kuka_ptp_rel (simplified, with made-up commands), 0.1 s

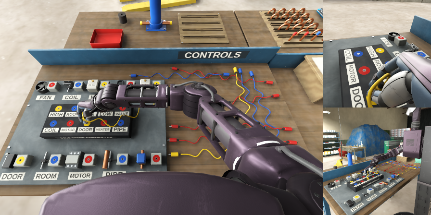R joints 57 -5 -92 80 59 -36 48, 336 298 80, -45 37 -81, 63 78 0, 0, tips 14 33 103, 18 46 103, 5 38 53, -9 36 47, -18 35 43. Torso joints 725. Base. Head 0 62. Camera 114 -2 607, 47 0 -88, 0 -100 0

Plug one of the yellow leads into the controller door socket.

PTP_REL {A1 -0.12, A2 -0.01, A3 -0.03, A4 -0.21, A5 0.40, A6 0.06, A7 -0.29}
GRIP(0.5)
SET_thumb({thumb_x -0.9, thumb_y -1.0, thumb_z 0.9})
SET_index({index_x -0.2, index_y 1.8, index_z 1.7})
